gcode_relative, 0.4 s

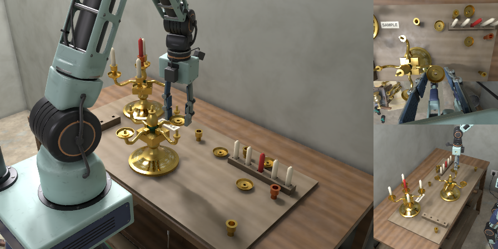R 435 105 1038, 0 2 -100, 27 -96 -2, 53. Base. Camera -275 -616 1613, 62 60 -51, 70 -71 1

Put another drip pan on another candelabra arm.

G91 G1 X0.0 Y4.4 Z-13.6 A0.2 B0.0 C0.0 S42.9
